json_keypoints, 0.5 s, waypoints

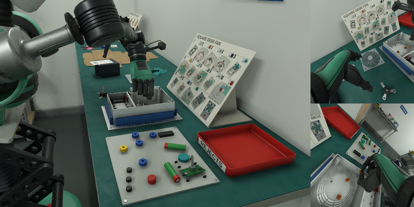R 511 -81 84, -1 1 -100, 1 -100 -1, 3, tips 18 33 106, 19 59 108, 7 43 68, -10 41 61, -21 40 55. L 469 244 170, -4 -30 -95, -100 10 1, 96, tips 15 12 123, 21 -106 124, 4 -106 125, -12 -107 122, -28 -104 102. Base. Camera 288 -856 433, 29 86 -42, 95 -31 2
{"right": {"points": [512.3, -82.0, 204.0, 511.4, -69.8, 84.1, 511.6, -92.3, 83.9], "thumb": [17.8, 33.5, 106.0], "index": [18.8, 58.7, 107.9], "middle": [6.6, 43.3, 68.5], "ring": [-10.3, 40.9, 60.6], "little": [-21.2, 40.4, 55.0]}, "left": {"points": [473.6, 279.6, 284.7, 411.4, 249.6, 170.7, 526.8, 238.5, 169.7], "thumb": [15.1, 12.1, 123.1], "index": [21.1, -105.7, 124.2], "middle": [4.0, -106.2, 125.3], "ring": [-12.5, -106.9, 121.5], "little": [-28.1, -104.4, 102.2]}, "base": [0.0, 0.0, 0.000]}

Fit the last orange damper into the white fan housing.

{"right": {"points": [569.1, -28.1, 157.8, 569.2, -16.8, 37.9, 569.4, -37.1, 37.7], "thumb": [17.6, 34.6, 105.4], "index": [19.1, 56.3, 107.0], "middle": [6.6, 43.3, 69.0], "ring": [-10.5, 41.2, 60.2], "little": [-20.7, 40.4, 55.0]}, "left": {"points": [473.9, 279.9, 284.4, 411.6, 249.8, 170.5, 527.1, 238.6, 169.4]}}
